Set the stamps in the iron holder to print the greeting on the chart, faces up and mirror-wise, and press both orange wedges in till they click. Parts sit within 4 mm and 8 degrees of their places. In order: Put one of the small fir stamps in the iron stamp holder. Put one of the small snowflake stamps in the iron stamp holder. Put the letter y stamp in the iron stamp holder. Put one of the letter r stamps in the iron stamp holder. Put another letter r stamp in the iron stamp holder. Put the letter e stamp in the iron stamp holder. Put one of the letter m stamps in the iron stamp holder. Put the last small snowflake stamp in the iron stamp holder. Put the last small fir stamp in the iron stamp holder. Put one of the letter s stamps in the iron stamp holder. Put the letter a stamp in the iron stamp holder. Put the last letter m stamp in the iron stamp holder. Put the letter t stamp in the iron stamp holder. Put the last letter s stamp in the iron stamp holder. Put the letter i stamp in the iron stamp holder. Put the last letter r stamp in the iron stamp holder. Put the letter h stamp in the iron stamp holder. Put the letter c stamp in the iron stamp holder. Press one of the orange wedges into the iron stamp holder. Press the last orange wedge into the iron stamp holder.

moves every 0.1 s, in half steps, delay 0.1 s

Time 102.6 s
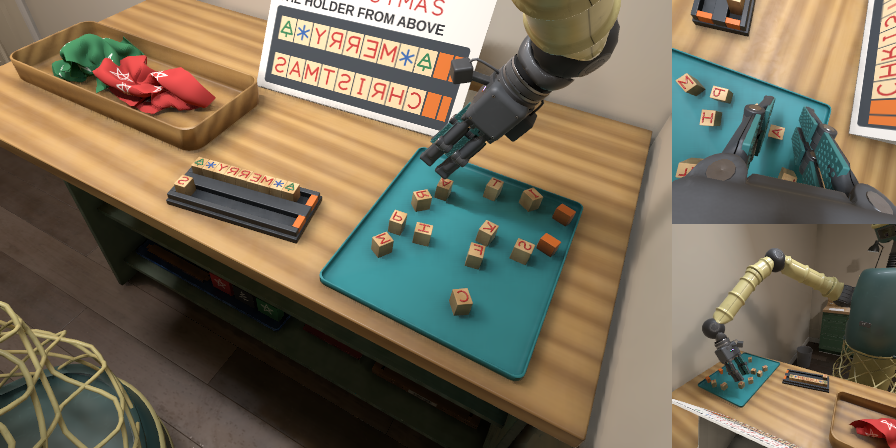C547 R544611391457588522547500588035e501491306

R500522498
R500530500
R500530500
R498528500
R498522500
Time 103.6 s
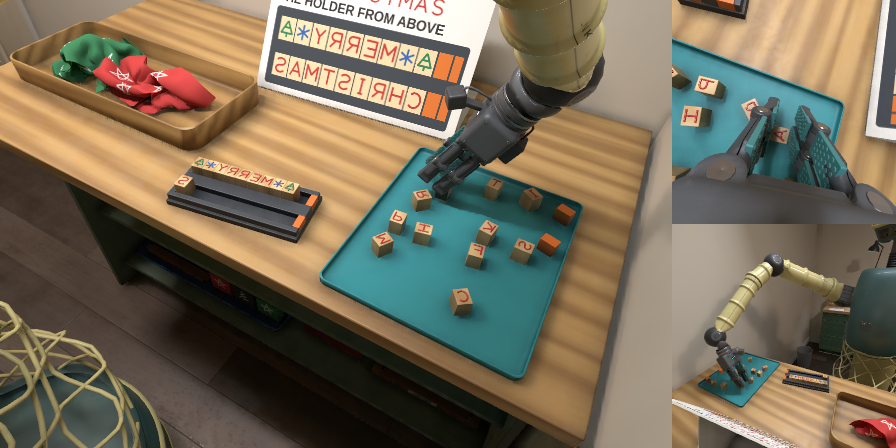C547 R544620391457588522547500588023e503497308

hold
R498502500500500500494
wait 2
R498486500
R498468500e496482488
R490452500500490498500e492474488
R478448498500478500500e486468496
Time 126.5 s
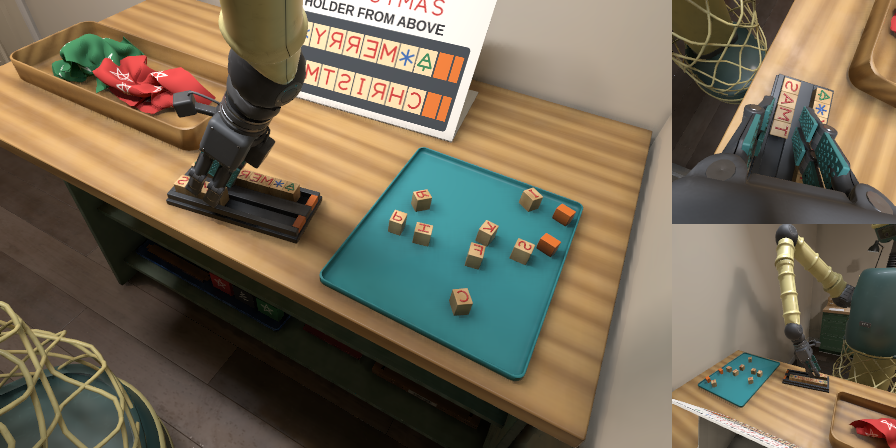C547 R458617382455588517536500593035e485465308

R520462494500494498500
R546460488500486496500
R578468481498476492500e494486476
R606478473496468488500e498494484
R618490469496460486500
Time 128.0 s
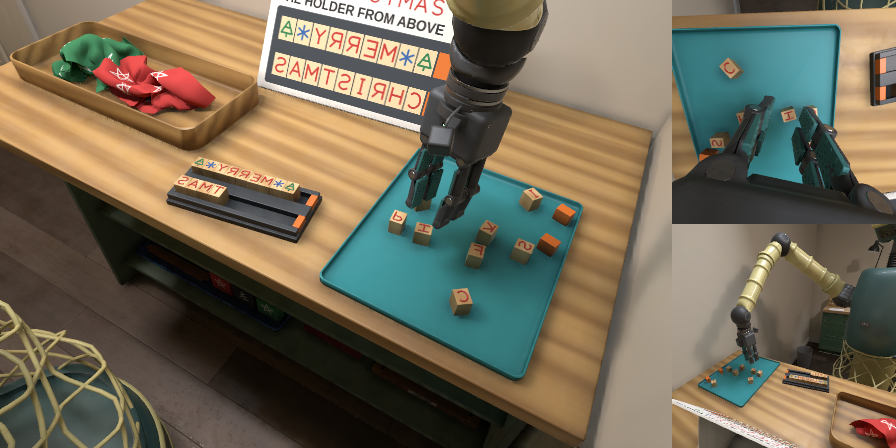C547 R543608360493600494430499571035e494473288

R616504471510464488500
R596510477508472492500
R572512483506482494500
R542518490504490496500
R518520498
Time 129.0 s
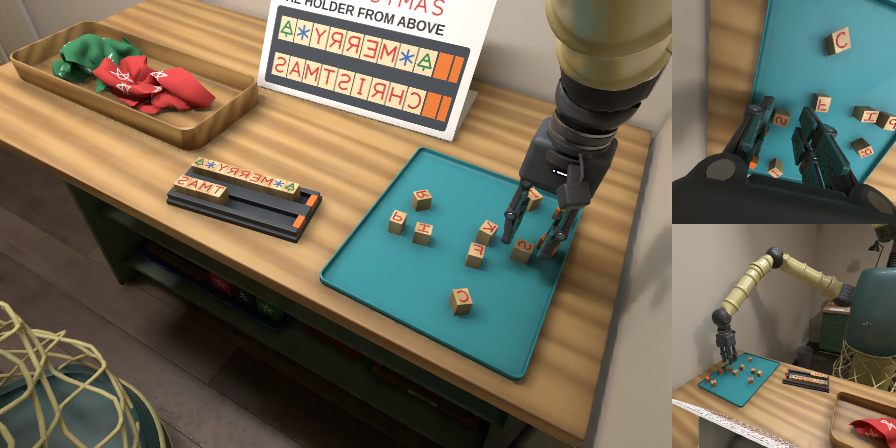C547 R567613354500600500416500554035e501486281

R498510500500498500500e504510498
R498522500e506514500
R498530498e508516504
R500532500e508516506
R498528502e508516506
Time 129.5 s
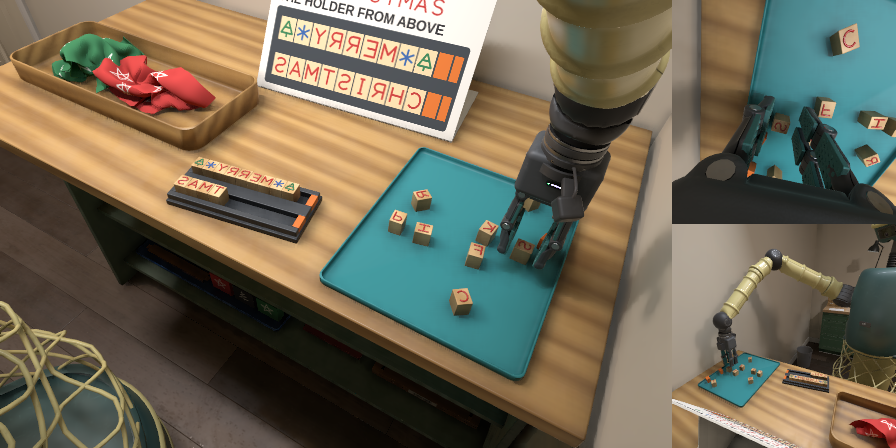C547 R567619353499600500415499553035e502490282

R498522502e506514506
R500512500e502506504
R500506500500500498483e500502502
hold
R498502500
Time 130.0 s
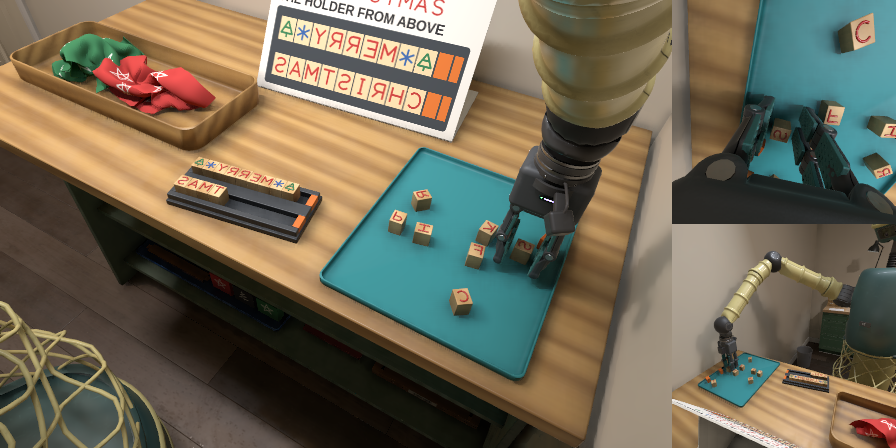C547 R567623353500600500415500553023e503492283

hold
hold
R500500500500500500494
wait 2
R498484500
R498468502
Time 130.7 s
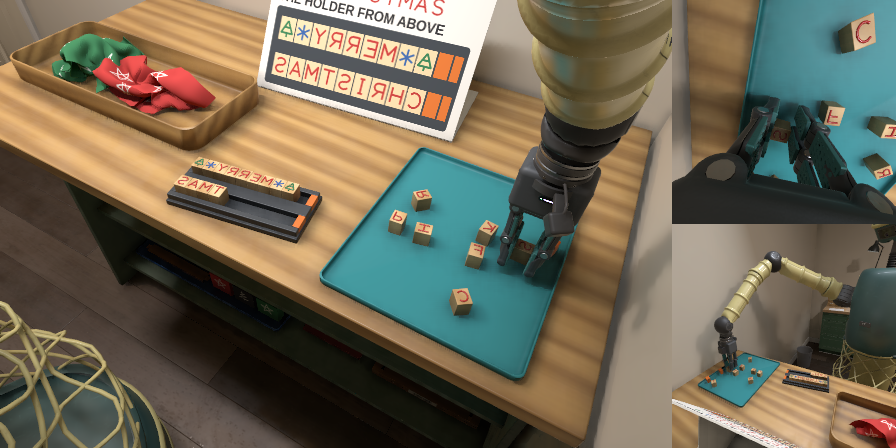C547 R567622353500600500415500553023e503491282

R492452504500496500500
R478448506498490502500
R448454514498478502500e482464482
R418466521500466500500e480460480
R394478527500454500500e478460484
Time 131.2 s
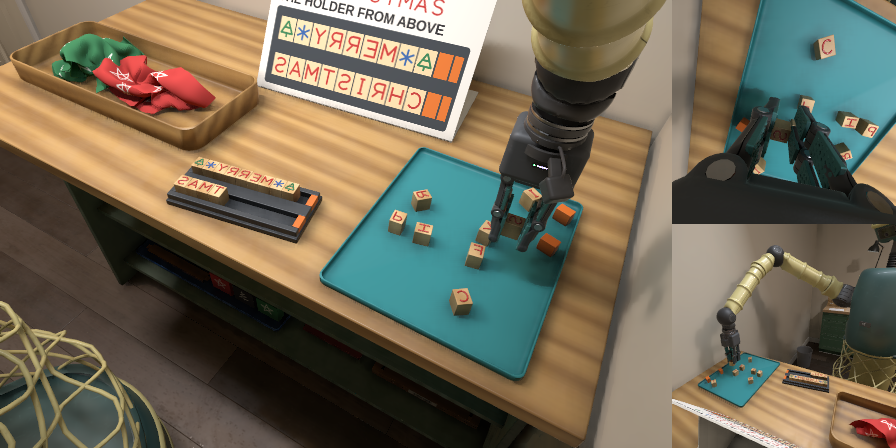C547 R556610356500600500408500538023e498481278

R382486531500442502500e480468488
R378494531500436502500e484476490
R380498531500432502500e490482494
R382498529500430502500e492486498
R384500529500430502500e494490502
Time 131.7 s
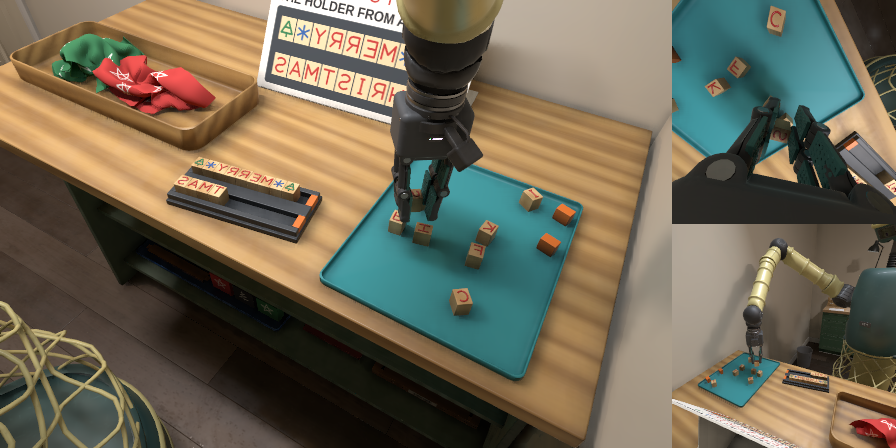C547 R523608364501600500402501478023e494474277

R384500529500430502500e496492508
R384498531500430502500e496492516
R382500531500432502500e496492524
R380500531500434502500e496494530
R382500529500442502500e496492540
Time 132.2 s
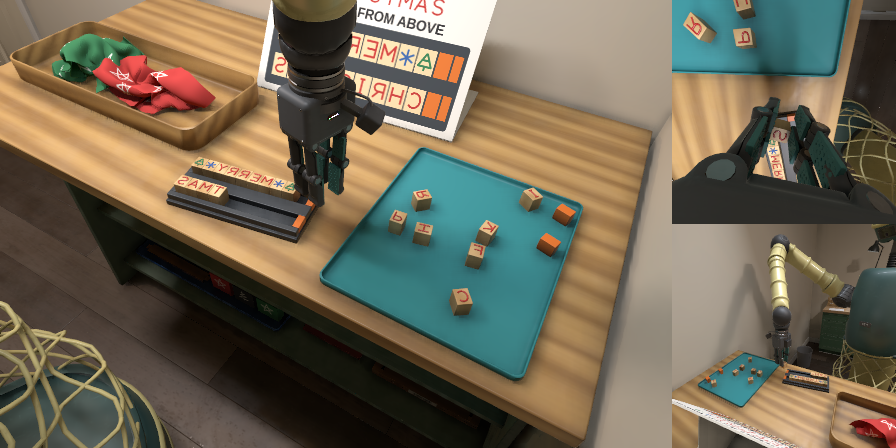C547 R491608373501600500437500423023e492470283

R388502527500450502500e494492546
R406508523500462502500e494494546
R430514517500476502500e496500542
R460516512502488502500e502506530
R484520504e506510518
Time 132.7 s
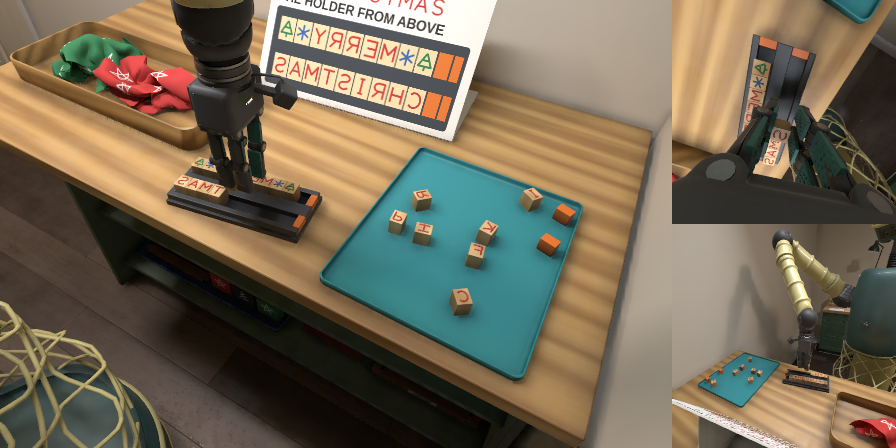C547 R469611378500600500464500407023e490469295

R496516502e506510510
R500510500
hold
hold
hold
R500510502
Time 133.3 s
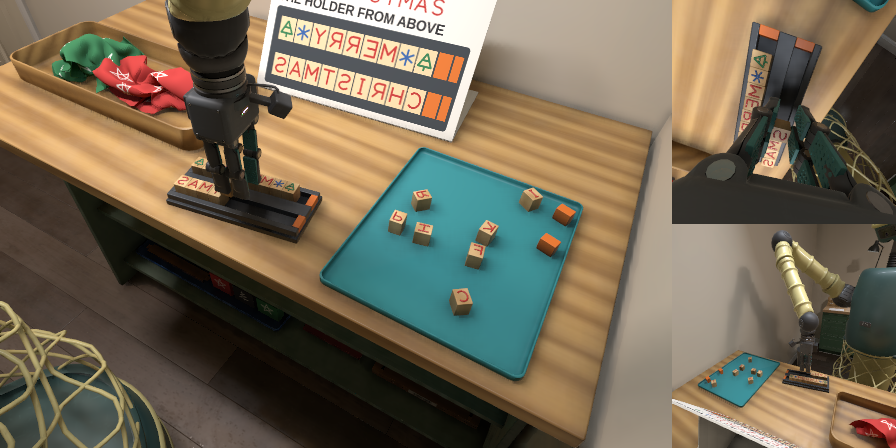C547 R468613378500600500464500407023e491470297

R498520502
R498524502
R498522500
R498518500
R496516502
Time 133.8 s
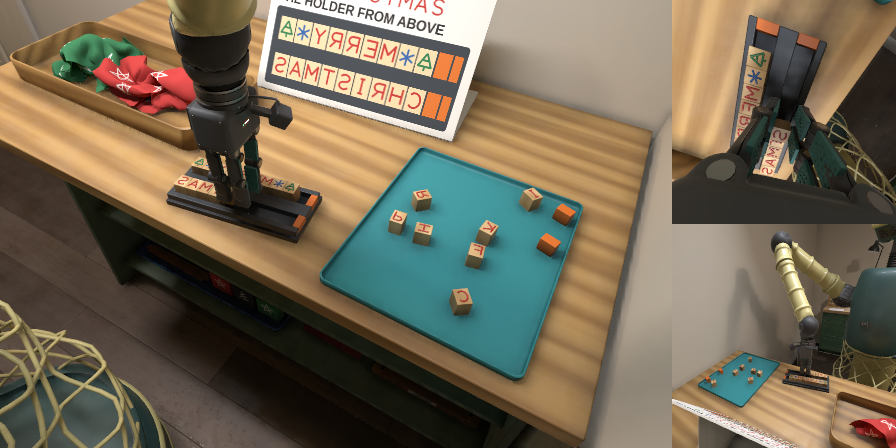C547 R468619378500600500464500407023e492472301

R496512502
R498512502
R500506502
R500504502
hold
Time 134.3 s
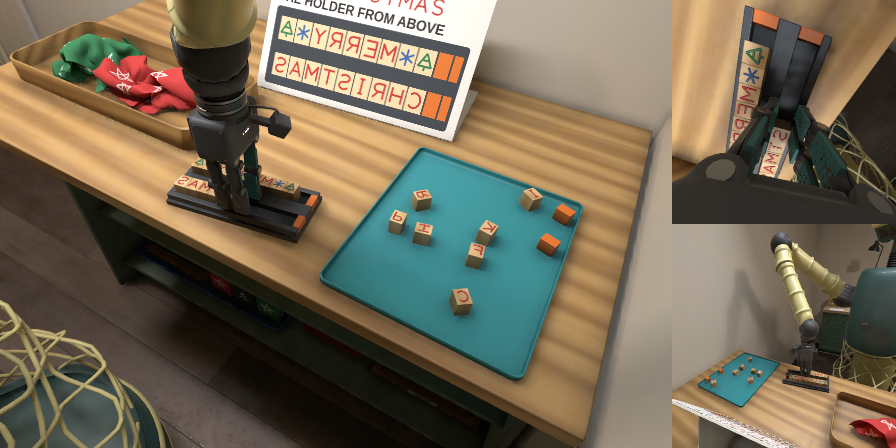C547 R467621378500600500464500407023e492474303

hold
R498498502500500500512
R498496502
R500482500e498494486
R504468500e496488472
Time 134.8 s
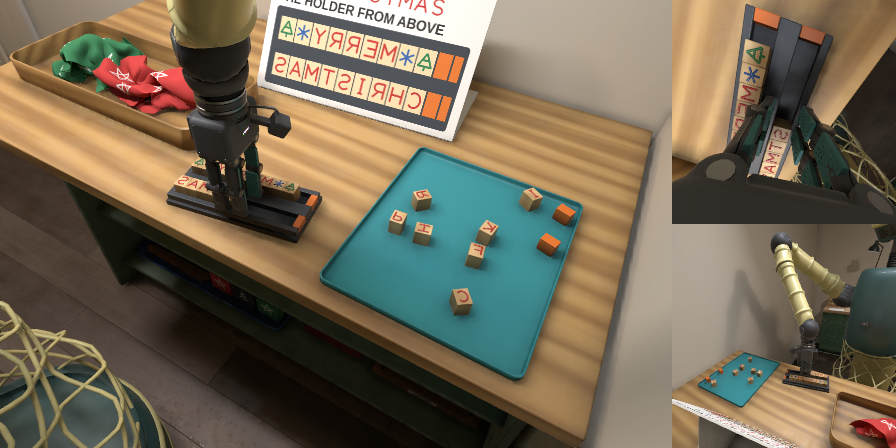C547 R467621379500600500464500407035e492473302

R524454500500496500500e498488456
R552448504500492500500e505496442
R588458507500486500500e515512438
R614474507500480500500e523530444
R628486509500476500500e526542454
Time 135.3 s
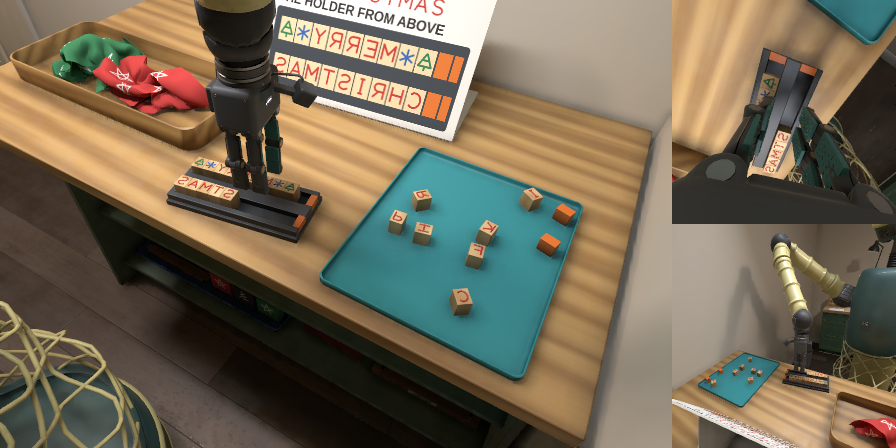C547 R482609380500600500472500404035e494475287

R630494509500474498500e526546466
R630500509500474498500e526548478
R630500509500472498500e524548486
R632502509500470498500e522546494
R632502509500470498500e522548502
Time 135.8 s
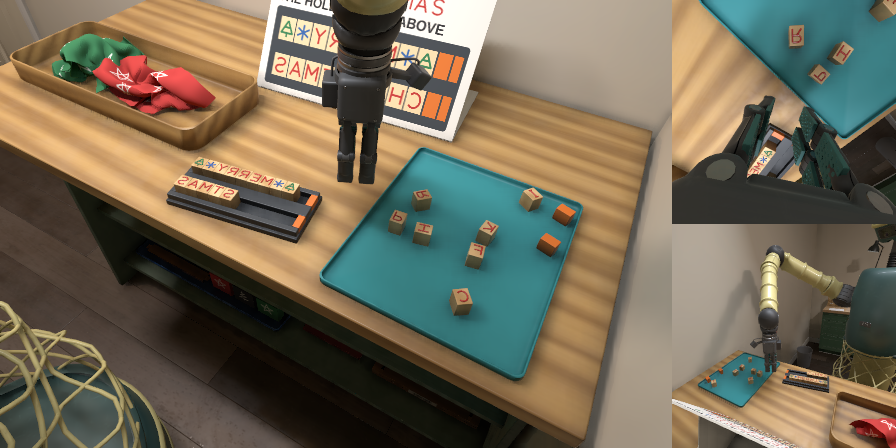C547 R518608382499600500497500400035e502488281

R632500511500470498500e522550508
R630500511500470498500e520550516
R630502511500472498500e518550524
R632502511500472498500e518554534
R630500511500476496500e516552540
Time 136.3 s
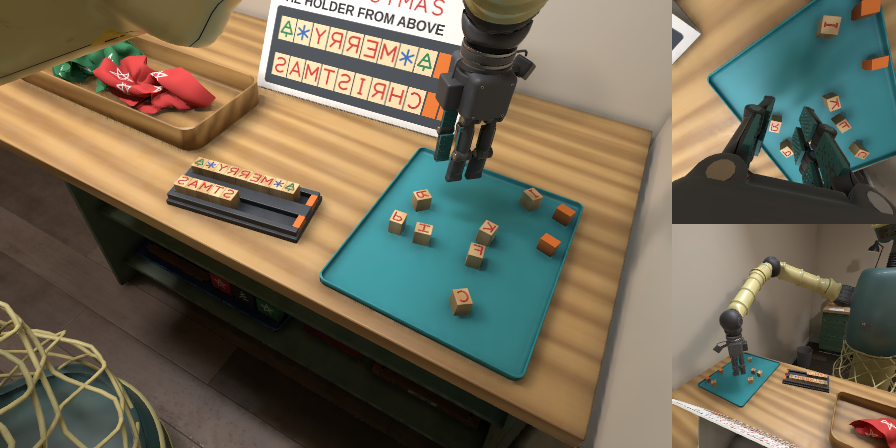C547 R555608384499600500525500403035e507503287

R622502509500480496500
R602506509502484496500
R578512509502490498500
R546516508500494496500
R520520504
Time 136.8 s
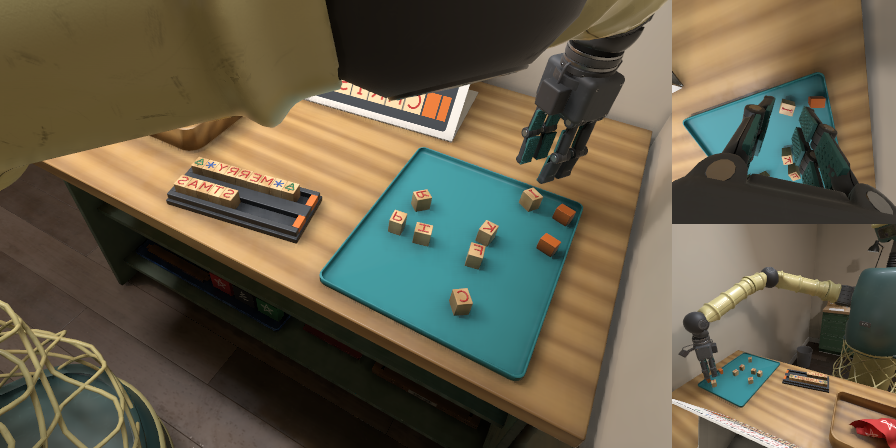C547 R583610385498600500540501408035e510515298

R504516504
R500510502
hold
R500500502500500500500
hold
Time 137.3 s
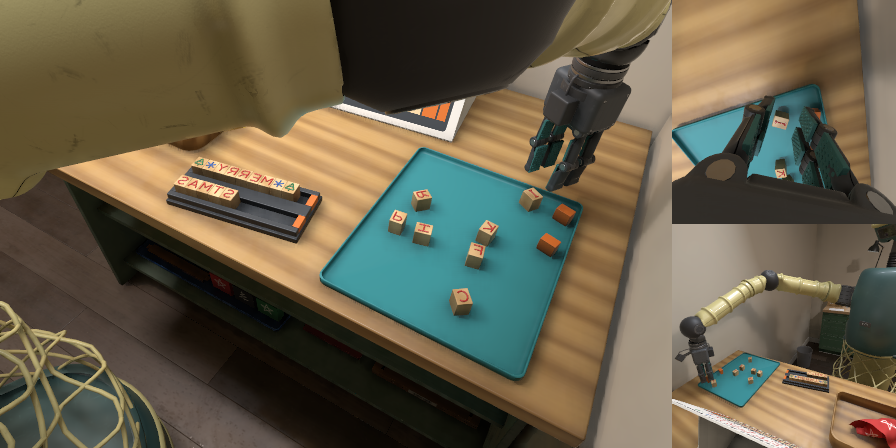C547 R584613386500600500540500408035e510517299

hold
R494510500
R492522500
R496530500
R498530502
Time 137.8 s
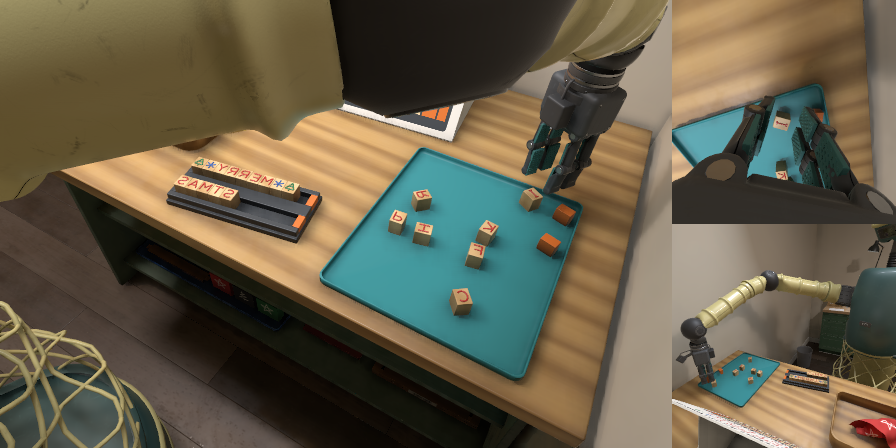C547 R583616386500600500540500409035e510518299

R498528500
R500520500e502518496
R500512500
R500506500500498500483
R498504502
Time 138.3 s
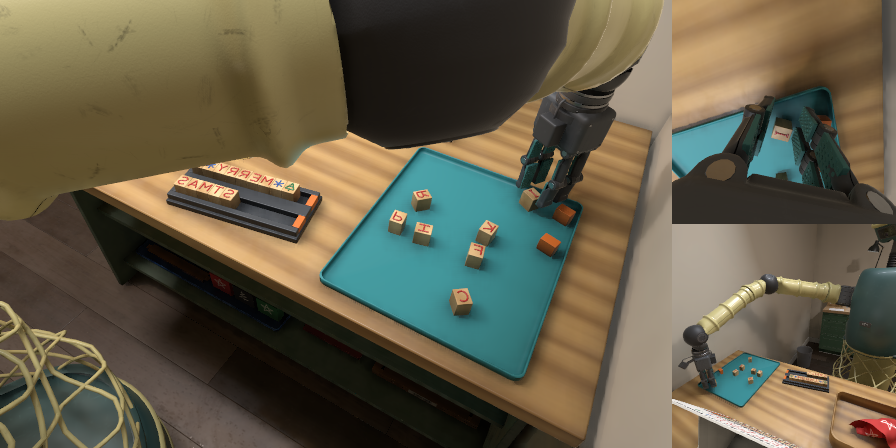C547 R584622386500600500540500409035e511522300

R498502502
hold
hold
R500500500500500500494
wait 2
R498484500
R496466500
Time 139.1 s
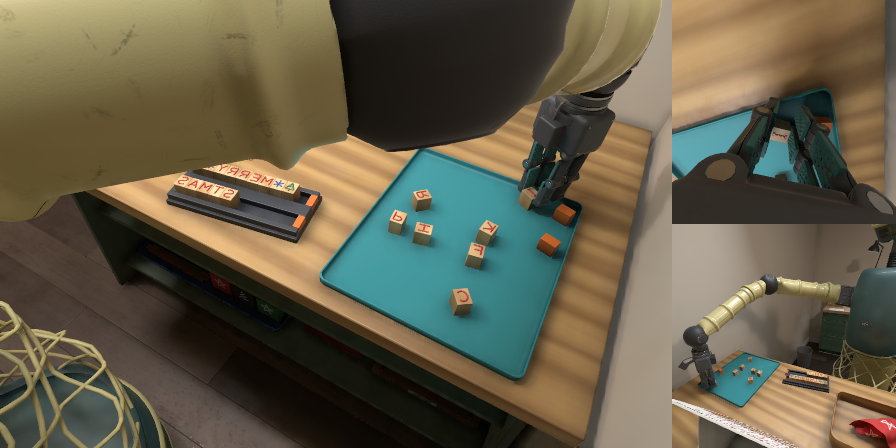C547 R583622386500600500541500409023e511522300

R490450500500502500500
R474446498500506500500
R440456495500510500500
R408468491500516500500e488440446
R384478489500520502500e486440446
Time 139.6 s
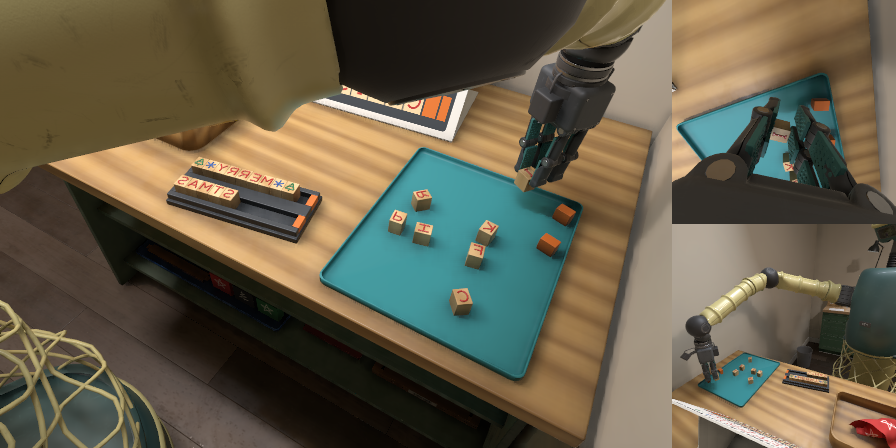C547 R574611385501600500536500407023e509508291

R370486489500524502500e484442452
R366494491498528502500e482446462
R366498489498532502500e482450472
R368498489500532504500
R366498489500532504500
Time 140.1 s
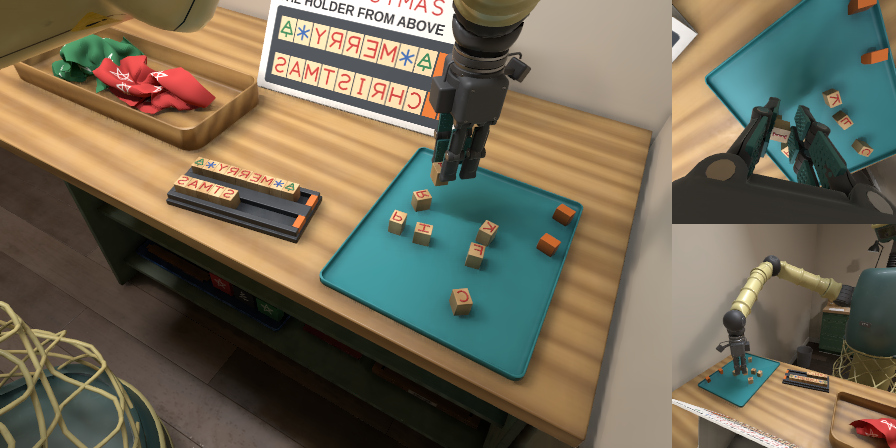C547 R539608382501600500510500401023e504493281

R366500489500534502500e476450496
R366500491500532502500e476452502
R366500489500530502500e476452510
R368498489498530502500e476452518
R368500491498526502500e476454524
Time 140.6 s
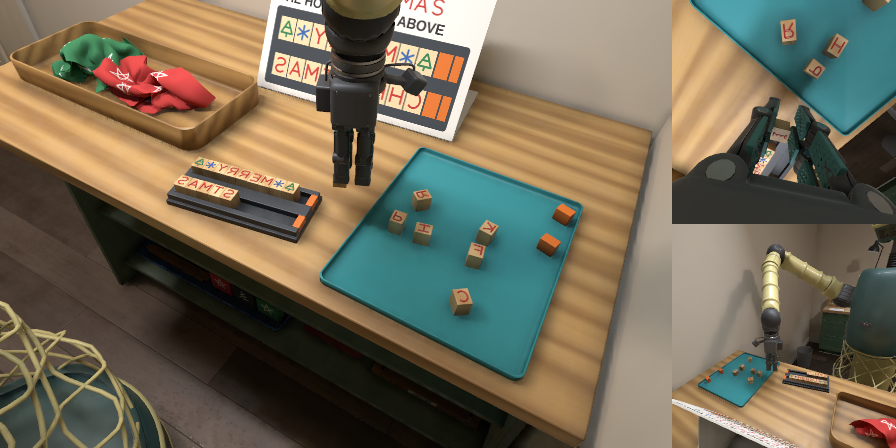C547 R502608379501600500480501402023e496478283

R374502491500522502500
R394506491500518502500
R420510493500512502500
R452516498500506502500
R478520500
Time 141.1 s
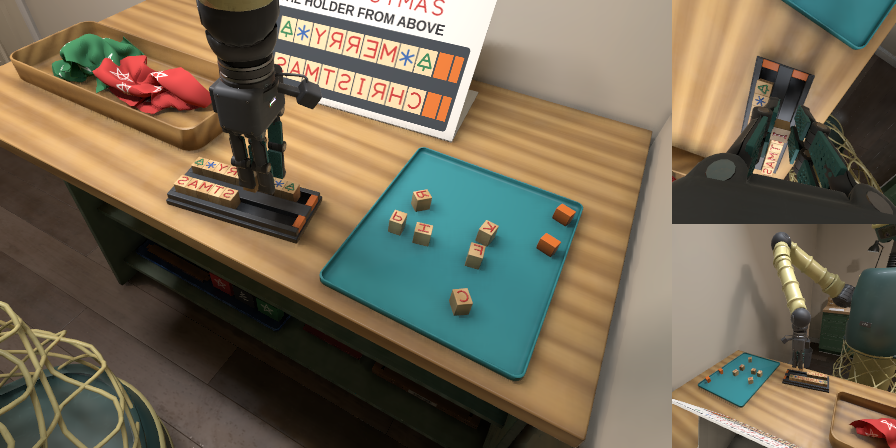C547 R474610376501600500464501407023e491469292

R492518500e508512508
R498510500
hold
hold
R498512500
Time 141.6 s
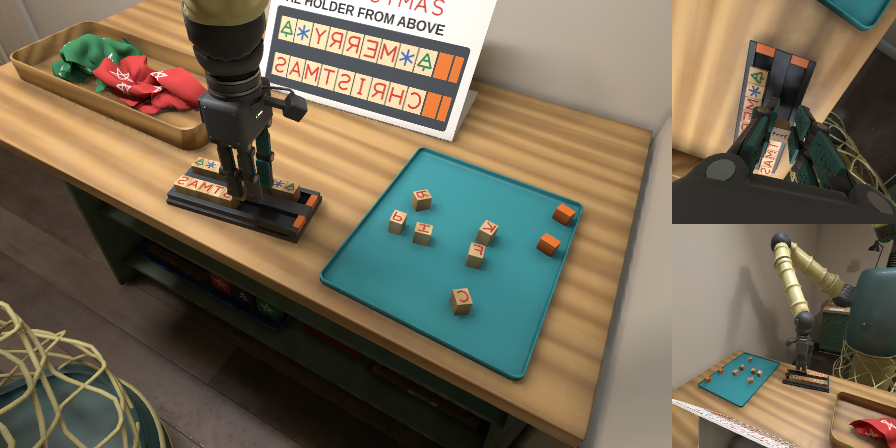C547 R473613376500600500464500407023e492471293

R498522500
R498524500
R498522500
R498520500
R498516502
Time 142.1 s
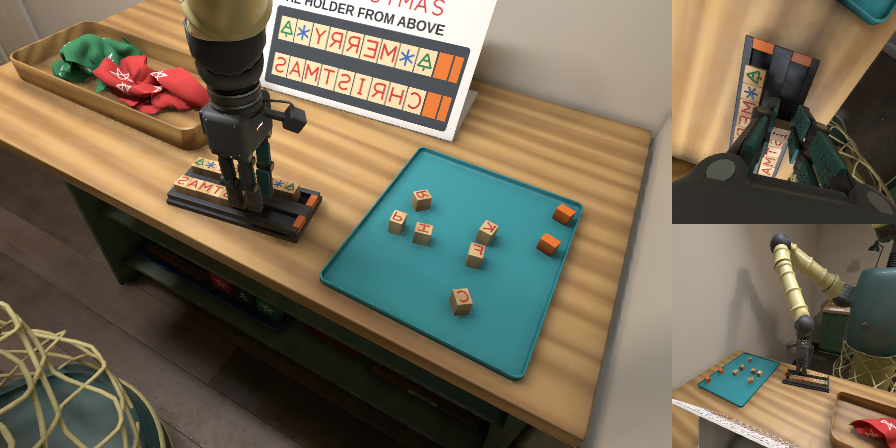C547 R472619376500600500464500407023e493473297

R496514502
R496510500
hold
R498504500
hold
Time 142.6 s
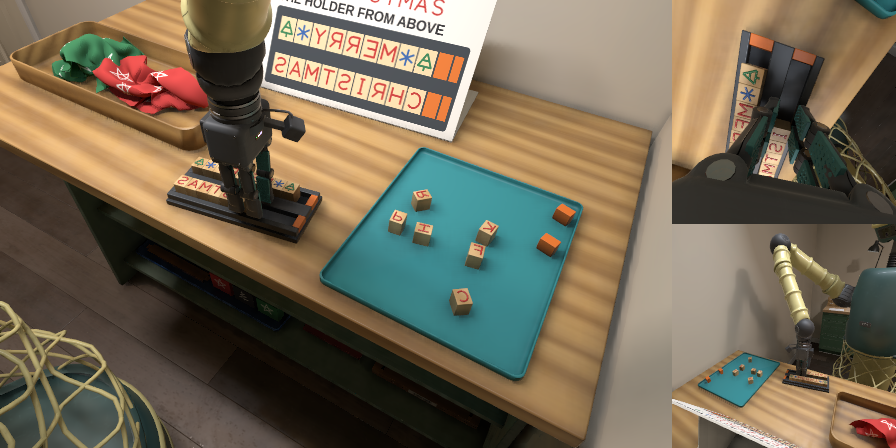C547 R472621377500600500464500407023e493474299

hold
R498504500500500500512
R498500500e504506496
R498486500
R502470502500502500500
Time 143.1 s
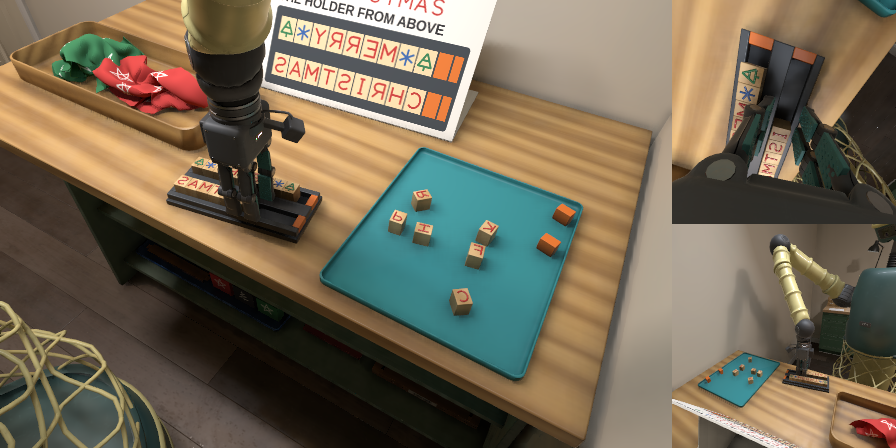C547 R472620377500600500464500407035e493474298

R518452504500510500500
R540442506500518500500
R572450511500530500500e498492458
R602466517500542500500e506508470
R616480521498552500500e508514488
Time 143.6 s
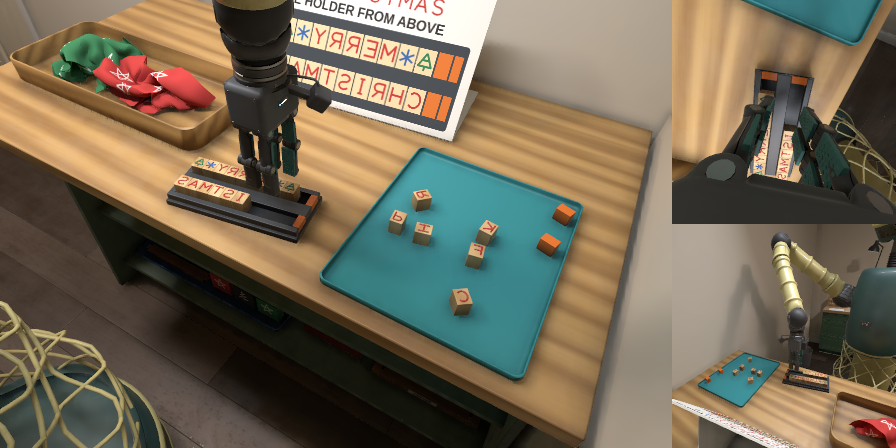C547 R487608379500600501444500417035e492471288

R620490523498556500500e510516502
R622496521500556498500e512518512
R622500519500556498500e512520518
R618504519500550498500e514526524
R608506521500542498500e514528526
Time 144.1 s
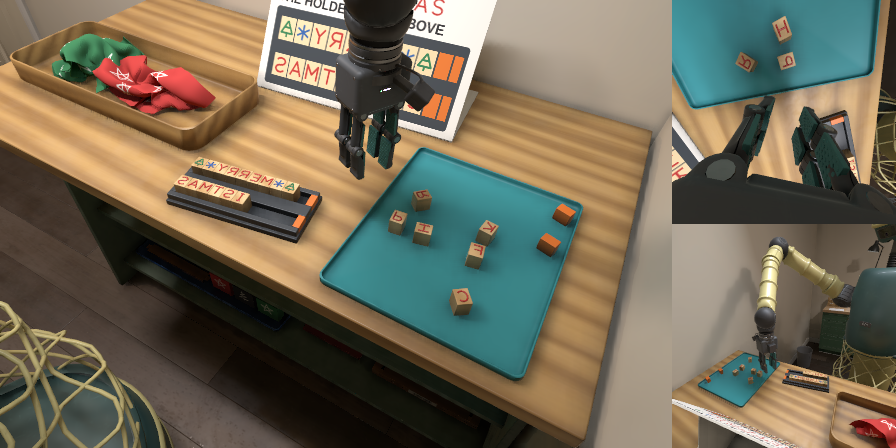C547 R521607384499600500410499457035e496477291

R586512517500532498500e514528526
R562520511500520498500
R534524506
R512522502500502498500
R500514500
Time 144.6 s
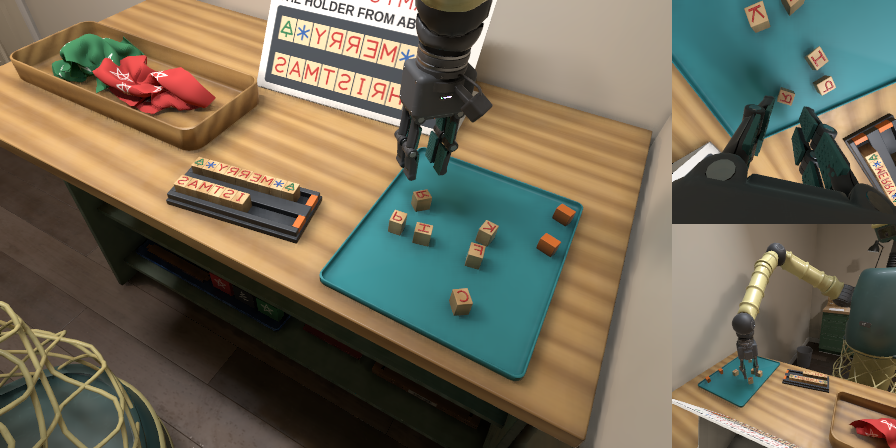C547 R536612387499600500404499473035e499484296

R498508500
hold
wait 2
R498500500
hold
hold
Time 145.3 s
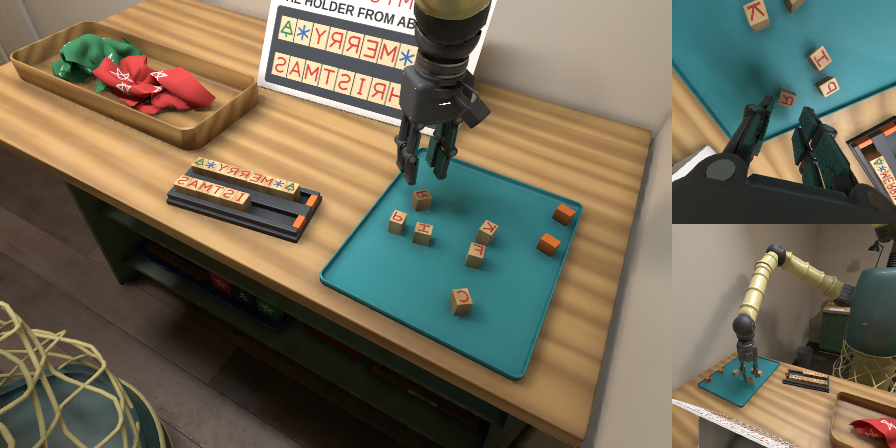C547 R535613387500600500404500473035e499484297

R500512502500502500500
R500522502500504500500
R500530500
R500532500
R500528500
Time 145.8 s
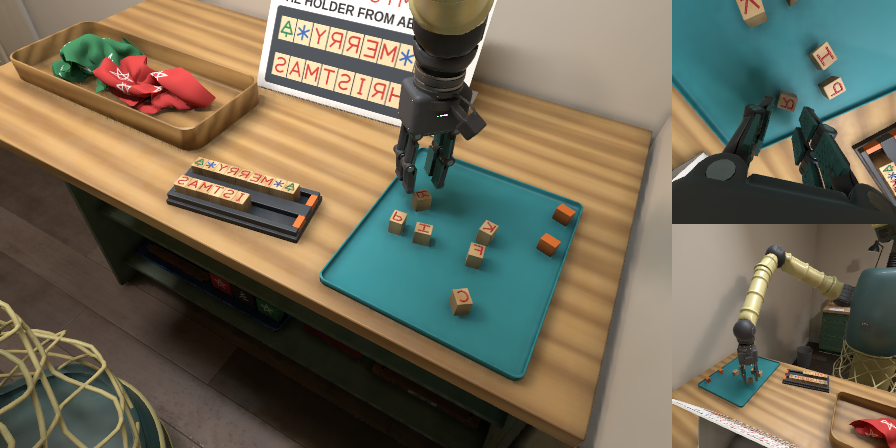C547 R535619387500600500403499474035e500487299

R500522500
R500514500
R500506500500502500483
R500502502
R500502502
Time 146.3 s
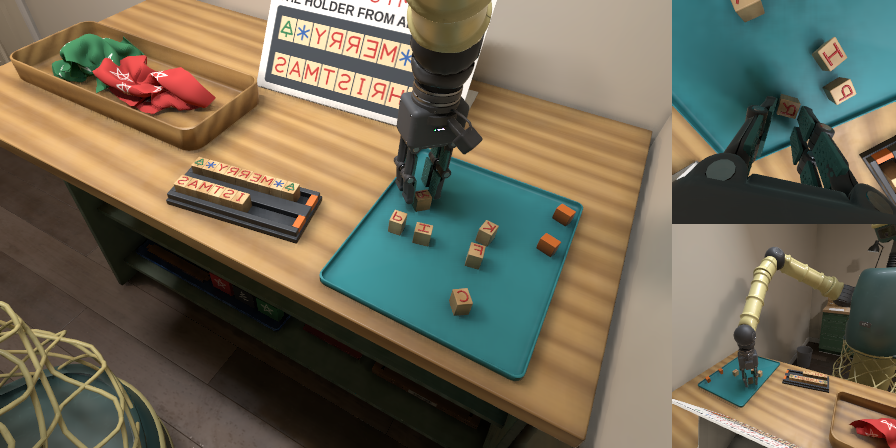C547 R536623387499600500403499475023e501489301

hold
hold
R500486500500500498494e500496488
R498468500e494484482
R490450498502510500500e486468486
R478446496500524502500e480456490
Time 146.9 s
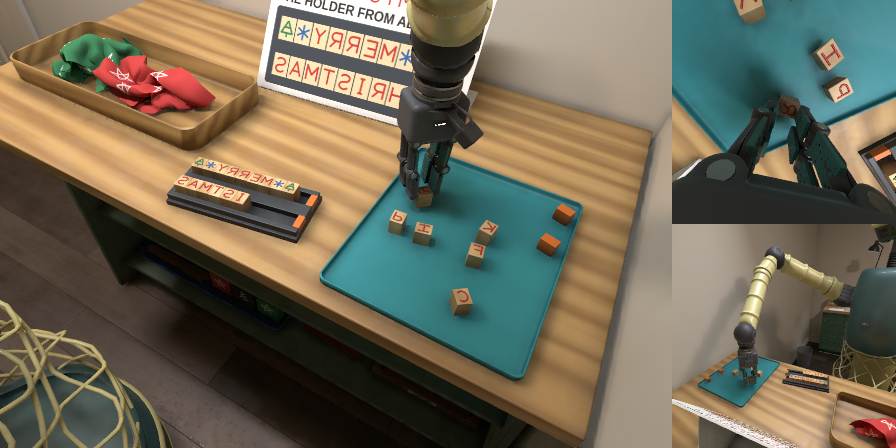C547 R535618387500600500403500476023e499485298

R458456492500540500500e472446498
R440472487498556500500e464438510
R432482487498566500500e460438520
R434486487500572502500e456440528
R438494485500572502500e454442534
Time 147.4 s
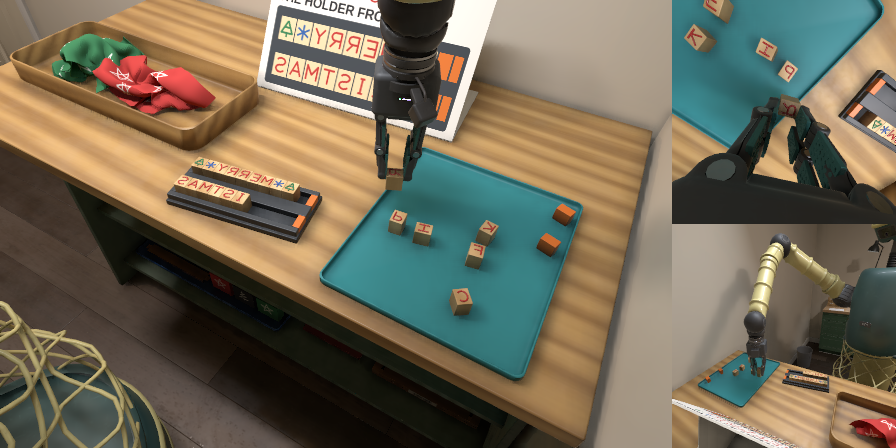C547 R521609384501600500403500525023e489469301

R440496487498572502500e452446540
R442496487498572500500e450450544
R444498489500572500500
R442498489500574500500
R442498487500574500500
